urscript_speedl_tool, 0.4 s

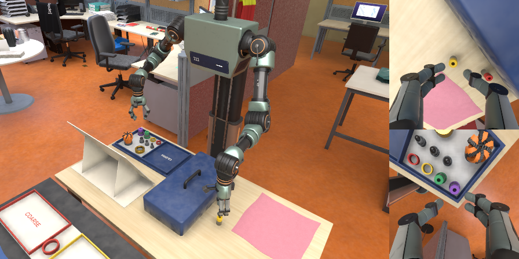R -292 837 1387, 0 100 0, -100 0 -2, 40, tips 0 -29 146, 12 28 147, -12 28 147. L 143 867 746, 0 100 0, -14 0 99, 34, tips 0 26 146, 12 -25 146, -12 -25 146. Base. Camera 966, 2 55 84, 100 -4 0

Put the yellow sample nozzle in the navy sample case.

speedl(in_tool([0.000, 0.000, 0.000, 0.00, 0.00, 0.00]), a=5) # right
rq_move(174) # right
set_thumb([0.000, 0.000, 0.000]) # right
set_index([0.000, 0.000, 0.000]) # right
set_middle([0.000, 0.000, 0.000]) # right
speedl(in_tool([-0.001, -0.001, 0.045, 0.00, 0.00, 0.00]), a=5) # left
rq_move(187) # left
set_thumb([0.000, 0.000, 0.000]) # left
set_index([0.000, 0.000, 0.000]) # left
set_middle([0.000, 0.000, 0.000]) # left
set_base([0.000, 0.000, 0.000])
